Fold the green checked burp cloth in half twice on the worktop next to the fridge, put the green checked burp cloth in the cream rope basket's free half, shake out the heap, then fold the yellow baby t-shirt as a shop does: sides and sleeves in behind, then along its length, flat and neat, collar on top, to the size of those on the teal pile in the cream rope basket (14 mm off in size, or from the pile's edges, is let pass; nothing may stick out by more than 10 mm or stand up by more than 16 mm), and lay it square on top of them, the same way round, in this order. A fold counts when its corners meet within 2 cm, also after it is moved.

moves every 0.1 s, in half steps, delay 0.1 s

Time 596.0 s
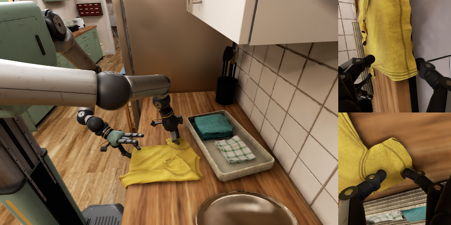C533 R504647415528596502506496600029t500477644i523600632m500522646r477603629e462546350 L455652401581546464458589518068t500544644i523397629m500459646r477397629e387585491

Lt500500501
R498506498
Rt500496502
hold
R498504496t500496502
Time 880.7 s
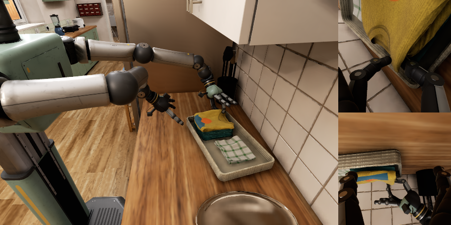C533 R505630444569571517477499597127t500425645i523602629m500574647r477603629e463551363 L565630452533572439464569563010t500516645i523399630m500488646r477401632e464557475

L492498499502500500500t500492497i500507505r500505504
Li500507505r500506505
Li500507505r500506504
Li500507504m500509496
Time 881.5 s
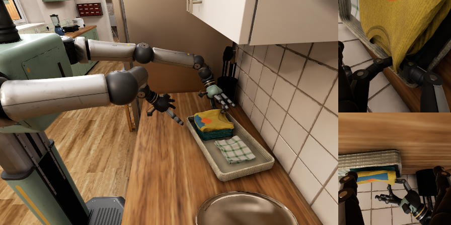C533 R505630444569571517477499597127t500425645i523602629m500574647r477603629e463551363 L565631453533573440464568564002t500512644i523415641m500493645r477414642e464557475

Li500506503
hold
L491496495
L489496495
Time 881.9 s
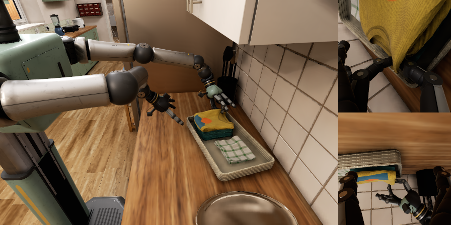C533 R505630444569571517477499597127t500425645i523602629m500574647r477603629e463551363 L565631453533573440464568564002t500512644i523421645m500493645r477414642e464557475

hold
hold
hold
hold
L494496499
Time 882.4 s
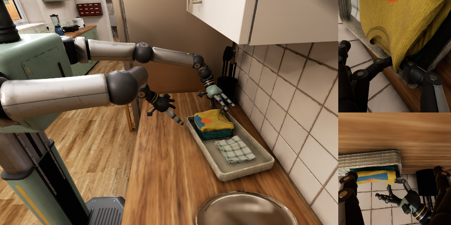C533 R505630444569571517477499597127t500425645i523602629m500574647r477603629e463551363 L564631453533573440464568564002t500512644i523422645m500493645r477414642e464557476

L492496501
L492496503
L494498503
L494498503
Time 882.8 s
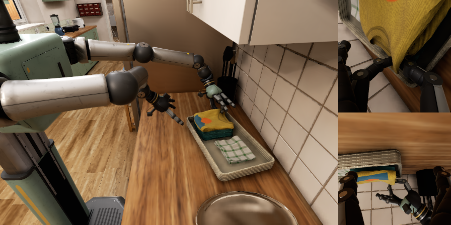C533 R505630444569571517477499597127t500425645i523602629m500574647r477603629e463551363 L564630453533573440464568564002t500512644i523422645m500493645r477414642e464557476

L494498503
L492496503
L492496501
L494496501
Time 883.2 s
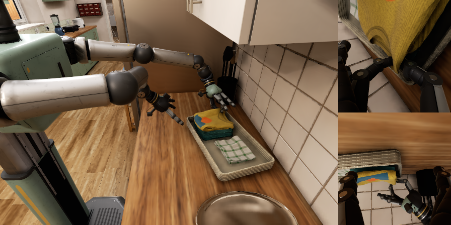C533 R505630444569571517477499597127t500425645i523602629m500574647r477603629e463551363 L564631455533573440464568564002t500512644i523422645m500493645r477413642e464558475

hold
L492496497
hold
hold
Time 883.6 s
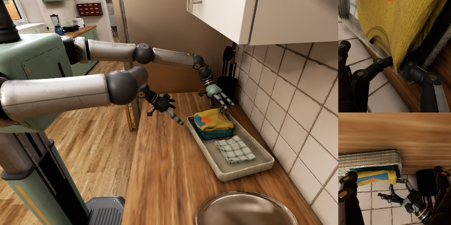C533 R505630444569571517477499597127t500425645i523602629m500574647r477603629e463551363 L565631455533573440464568564002t500512644i523422645m500493645r477413642e464558475

hold
L493496495r500497498
Lt500496499i500494497m500505498r500496497
L495494492t500502500i500486492m500497500r500493495
Lt500503501i500482489m500494502r500488491
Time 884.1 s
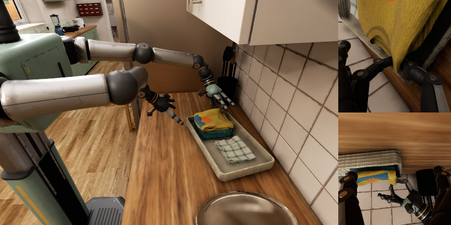C533 R505630444569571517477499597127t500425645i523602629m500574647r477603629e463551363 L565631455533573440464568564002t500512644i523421645m500493645r477413641e464558475

L495494492t500507501i500483489m500490502r500488491
L495494494t500504501i500486490m500494502
L493492495502500500500t500505501m500494501
L493494495t500502500m500498500r500496497
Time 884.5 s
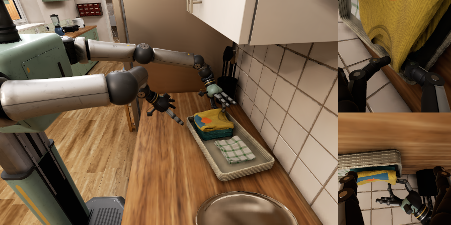C533 R505630444569571517477499597127t500425645i523602629m500574647r477603629e463551363 L565630454533573440464568563014t500517645i523401632m500485647r477404635e464558474

L493494495t500505500i500499499m500496500r500496497
L493494493t500501500m500499500r500496496
L496492498t500504500m500496500r500497497
L496492502t500501500m500499500r500496497
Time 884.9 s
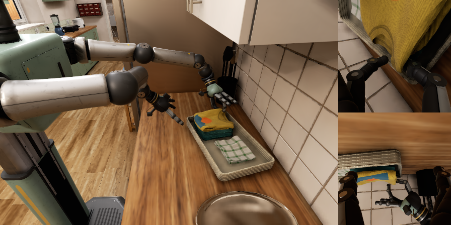C533 R505630444569571517477499597127t500425645i523602629m500574647r477603629e463551363 L565629454533573441464568564020t500520645i523397629m500482647r477400632e464557474

L496492504t500505500m500496500
L496492502t500501500m500499500
L496492504t500504500m500496500r500499499
L494492505t500501500m500499500
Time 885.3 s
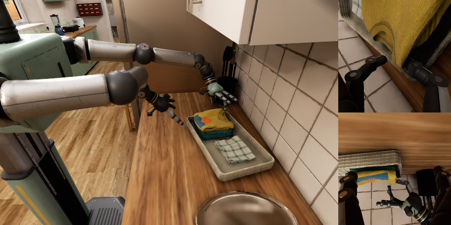C533 R505630444569571517477499597127t500425645i523602629m500574647r477603629e463551363 L566628455533573441464568564026t500523645i523397629m500479647r477398629e465557472

L496492504t500504500m500496500
L494492505t500501500m500499500
L493490507t500504500m500496500e497500508
L489486511t500501500m500499500
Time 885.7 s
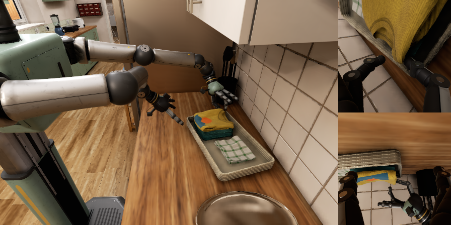C533 R505630444569571517477499597127t500425645i523602629m500574647r477603629e463551363 L567627457533573441464568564032t500525645i523397629m500476647r477398629e465558470

L487484513t500504500m500496500
L485484514t500507500m500494500
L483484510t500508500m500493500
L479484508
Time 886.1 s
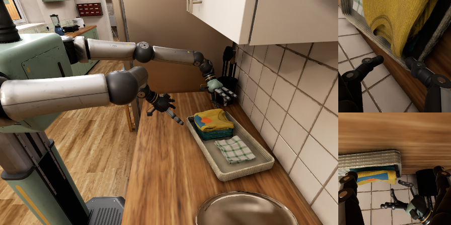C533 R505630444569571517477499597127t500425645i523602629m500574647r477603629e463551363 L566625460533573441464568564039t500529645i523397629m500472647r477398629e464555475

L477486507
L479484508
L479486508
L479486506
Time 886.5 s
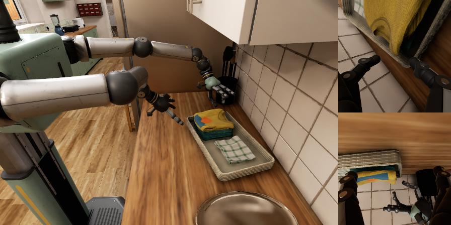C533 R505630444569571517477499597127t500425645i523602629m500574647r477603629e463551363 L563622463533573441464568564049t500534645i523397629m500468647r477398629e462551483

hold
L490494499
hold
hold
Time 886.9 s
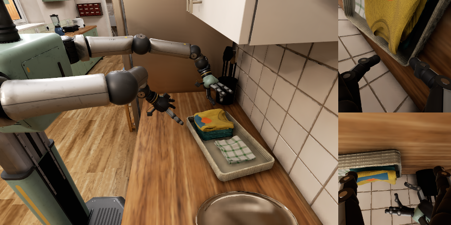C533 R505630444569571517477499597127t500425645i523602629m500574647r477603629e463551363 L561621464533573441464568564049t500535645i523397629m500467647r477398629e460549488

hold
hold
L496498496
L498498496
hold
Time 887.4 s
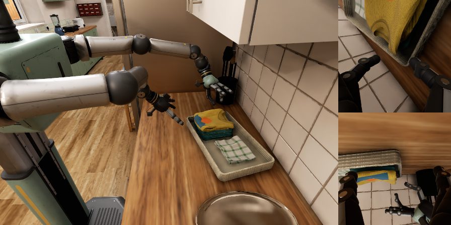C533 R505630444569571517477499597127t500425645i523602629m500574647r477603629e463551363 L561621464533573441464568564049t500535645i523397629m500467647r477398629e460549487

hold
hold
R497494490500498500500
R500492482500494500500
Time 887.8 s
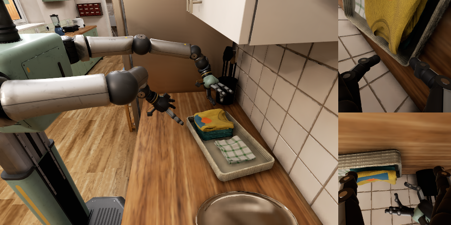C533 R505630444569571517477499597127t500425645i523602629m500574647r477603629e463551363 L561621464533573441464568564049t500535645i523397629m500467647r477398629e460549487

R505488469500490500500
R506484461500486500500
R509478449500482500500
R512476440500478500500e518468408
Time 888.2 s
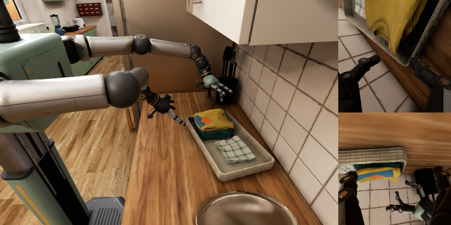C533 R506628438567571522469500595127t500425645i523602629m500574647r477603629e466548354 L561621464533573441464568564049t500535645i523397629m500467647r477398629e460549487

R515476434500474500500e515462396
R517478434500472500500e504462391
R519480436500472500500e499472394
R521482437502474500500e493476400
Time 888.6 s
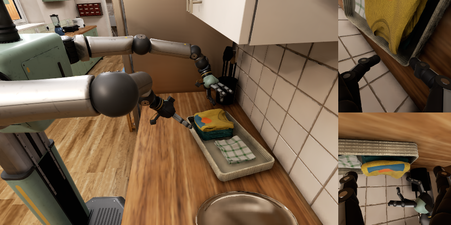C533 R510623424561571534451500587127t500425645i523602629m500574647r477603629e469540332 L561621464533573441464568564049t500535645i523397629m500467647r477398629e460549487

R524484441502474500500
R524486441500472498500
R524490445500472498500
R528494447500472500500
